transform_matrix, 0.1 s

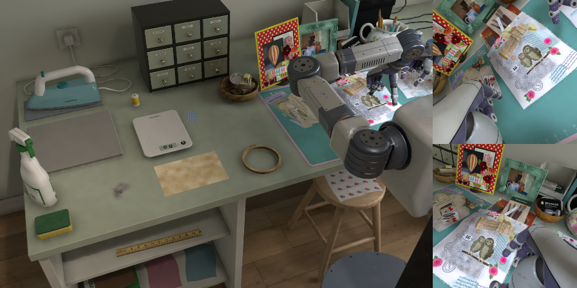R 474 -282 429, -10 43 -90, 97 23 0, 26, tips 15 18 124, 15 75 125, 6 44 74, -10 40 66, -22 39 60. L 388 -91 458, -30 7 -95, -95 -2 30, 72, tips 15 12 123, 16 -105 124, 6 -44 74, -10 -40 66, -22 -39 60. Base. Camera -548 853 1344, 69 -26 -67, -35 -94 -1
right matrix: -0.202 0.974 -0.103 0.474 0.873 0.227 0.432 -0.282 0.445 -0.003 -0.896 0.429; gripper: 0.026; thumb: 0.015 0.018 0.124; index: 0.015 0.075 0.125; middle: 0.006 0.044 0.074; ring: -0.010 0.040 0.066; little: -0.022 0.039 0.060
left matrix: -0.002 -0.953 -0.303 0.388 -0.997 -0.020 0.069 -0.091 -0.072 0.302 -0.951 0.458; gripper: 0.072; thumb: 0.015 0.012 0.123; index: 0.016 -0.105 0.124; middle: 0.006 -0.044 0.074; ring: -0.010 -0.040 0.066; little: -0.022 -0.039 0.060
base: 0.000 0.000 0.000

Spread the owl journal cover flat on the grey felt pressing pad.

right matrix: -0.201 0.974 -0.103 0.474 0.873 0.226 0.432 -0.282 0.445 -0.003 -0.896 0.429; gripper: 0.027; thumb: 0.015 0.018 0.125; middle: 0.007 0.044 0.074; ring: -0.010 0.040 0.065; little: -0.021 0.039 0.060
left matrix: 0.025 -0.982 -0.186 0.381 -0.985 -0.056 0.165 -0.099 -0.172 0.179 -0.969 0.446; index: 0.016 -0.106 0.124; middle: 0.006 -0.043 0.075; little: -0.021 -0.039 0.061
